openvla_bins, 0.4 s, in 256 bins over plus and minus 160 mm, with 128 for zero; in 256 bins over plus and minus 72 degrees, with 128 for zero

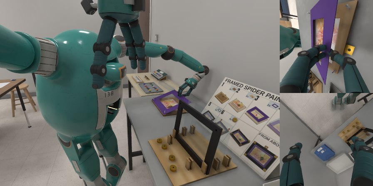R -35 -47 306, 0 93 37, 42 -34 84, 126, tips 0 -75 146, 12 74 147, -12 74 147. L 296 17 1111, -65 75 12, 71 54 45, 0, tips 0 9 146, 12 -7 147, -12 -8 146. Base. Camera 1264, -1 -93 -37

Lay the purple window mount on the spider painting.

128 128 128 128 128 128 255 128 128 128 128 128 128 128 128 128 127 129 129 128 127 127 0 128 128 128 128 128 128 128 127 128 128 128 128
